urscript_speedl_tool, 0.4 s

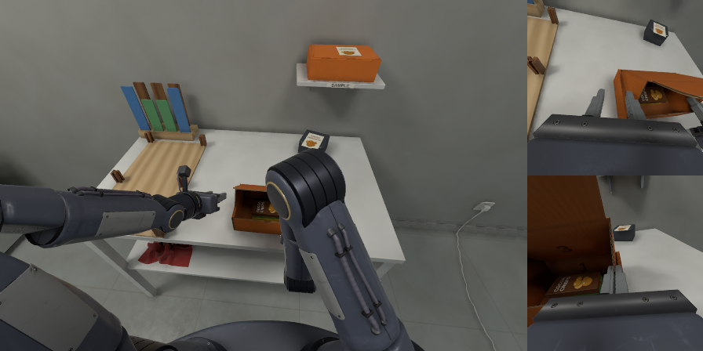R 120 588 415, 13 18 97, 99 4 -14, 2. L -149 530 438, 32 61 73, 95 -17 -27, 38. Base. Head 0 45. Camera 689, 0 71 70, 100 0 0

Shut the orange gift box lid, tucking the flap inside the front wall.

speedl(in_tool([0.000, 0.000, 0.000, 0.00, 0.00, 0.00]), a=5) # right
rq_move(255) # right
speedl(in_tool([0.021, -0.011, -0.006, -0.04, -0.23, -0.05]), a=5) # left
rq_move(167) # left
set_base([0.000, 0.000, 0.000])
set_head([0.00, 0.00])
